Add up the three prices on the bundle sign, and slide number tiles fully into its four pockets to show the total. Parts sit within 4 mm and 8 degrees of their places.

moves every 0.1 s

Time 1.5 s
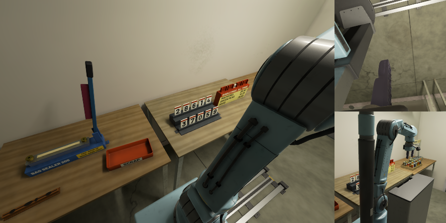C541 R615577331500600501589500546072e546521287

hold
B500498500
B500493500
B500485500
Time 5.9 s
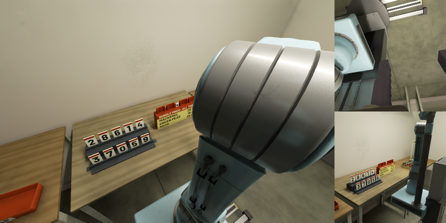C541 R571591334500600499589500546056e522519274

R446517503499499499500e476503486
R448516504e478503488
R447516504
R447517503
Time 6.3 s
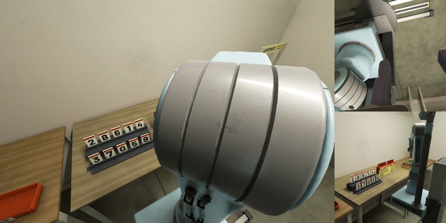C541 R548598335501600498588500547056e513520268

R447517503
R447517504
R447517504499500500500e493502497
R448516503e494501501
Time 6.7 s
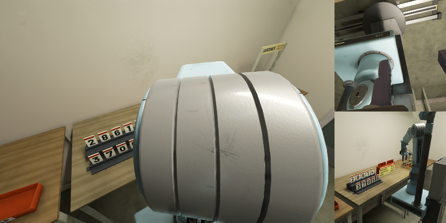C541 R524606336502600497588500547056e509521265

R448516504
R448516504
R448517504
R450516504500500500500
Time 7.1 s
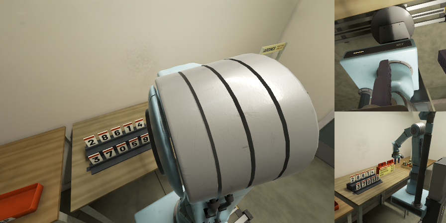C541 R502613338502600497588500547056e510521269

R456514504e525495532
R463512504
R467510504
R466509504e539505559
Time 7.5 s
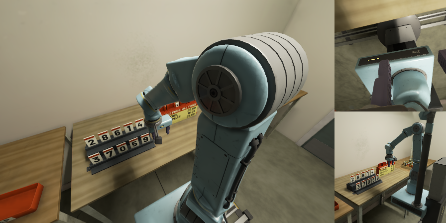C541 R487618339503600497588499547056e524519286

R466510504500500501500e526510560
R465512502e513514558
R462512503e502519558
R457513504e492523559
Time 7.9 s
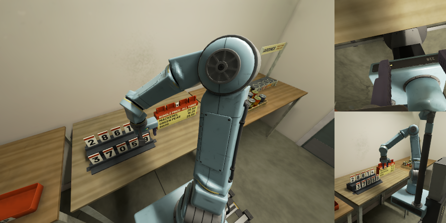C541 R470623340502600497588500547056e531525311

R453515504499500500500e478524553
R451517503e467523543
R449517502e461523535
R447516503e457525530
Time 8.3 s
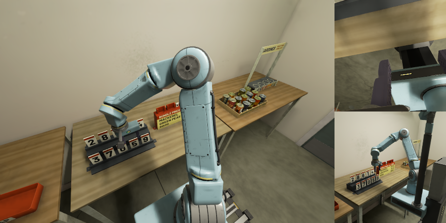C541 R448631341503600496588500547056e518535331

R448516504
R447516503500500500500
R448516503
R452515503
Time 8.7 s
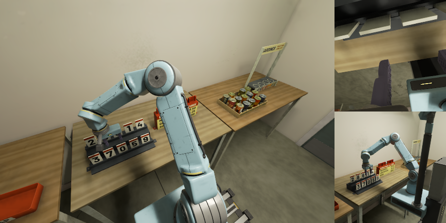C541 R426638342503600495588500547056e499547340

R460514503
R473514502e477520508
R488512501
R497506501
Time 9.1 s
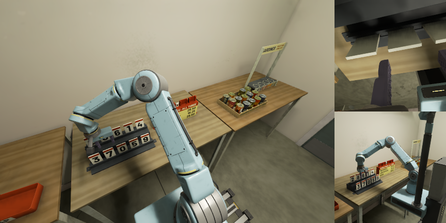C541 R416643343503600495588500547056e487555343

R499501500
R500500500499500500500
hold
hold
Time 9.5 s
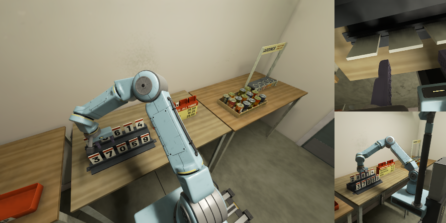C541 R415643343503600494588500547056e487556343

R500506498
R499513497
R498516497
R499516497
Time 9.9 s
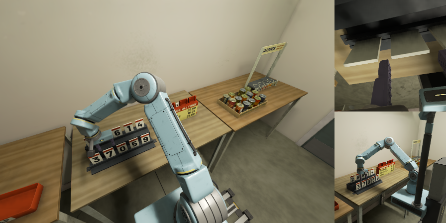C541 R415648342503600495588500547056e486558344

R500519497
R500522498500500500497
R501522499
R502520499
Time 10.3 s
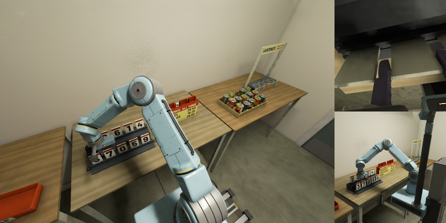C541 R415658341503600494588500547053e483562346

R501513500
R500507500500500500460
R500502500500500500460
R501501500500500500490
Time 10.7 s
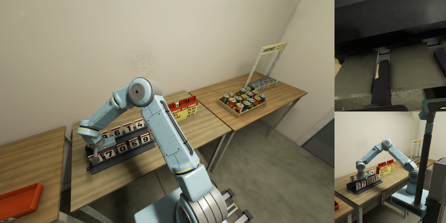C541 R415660341503600495588500547050e482563347

R501501500500500500490
R501501500500500500490
hold
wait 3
R500494500
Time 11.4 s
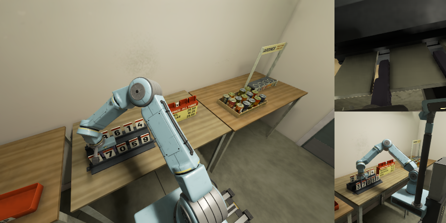C541 R416660341503600495588500547050e482563347

R500485501e507494499
R500471502e511487496
R501461504e513481492
R503452506e516477489
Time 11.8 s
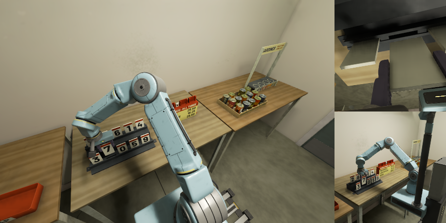C541 R416647343503600495588500547050e486558345

R506451509e519478489
R512452513e522478490
R517455517e524480491
R523461522e527482493
